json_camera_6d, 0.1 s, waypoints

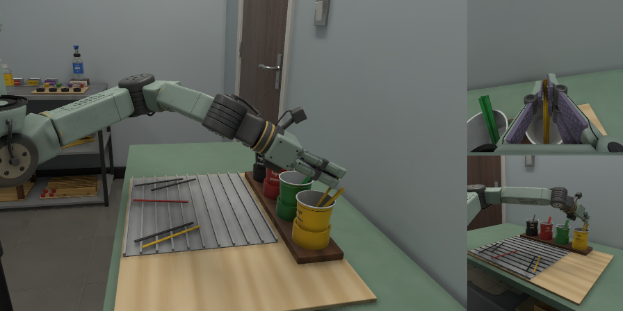R 198 38 720, 88 45 18, 1 34 -94, 7. Base. Camera 455, 4 -94 -35
{"arm": {"position": [0.198, 0.038, 0.720], "rotation": [0.483, -0.825, -0.294, 0.013, 0.342, -0.940], "gripper": 0.007}, "base": [0.000, 0.000, 0.000]}

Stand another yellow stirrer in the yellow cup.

{"arm": {"position": [0.192, 0.057, 0.725], "rotation": [0.460, -0.833, -0.307, -0.002, 0.345, -0.939], "gripper": 0.013}, "base": [0.000, 0.001, -0.001]}
